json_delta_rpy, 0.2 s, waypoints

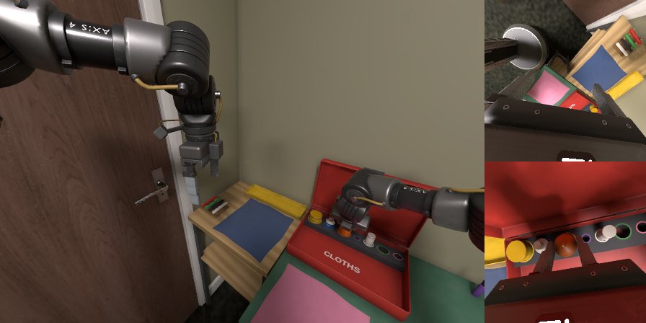R 729 -260 86, 52 -25 -82, -43 -90 0, 41. L 484 191 363, 0 0 -100, 100 0 0, 110. Base. Camera 140 20 613, 87 20 -45, 22 -98 0

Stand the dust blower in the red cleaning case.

{"right": {"position": {"x": 4.6, "y": -1.9, "z": -1.3}, "rotation": {"roll": 0.0, "pitch": 0.0, "yaw": -0.4}, "grip": 0.34}, "left": {"position": {"x": -0.1, "y": -0.3, "z": 0.1}}}
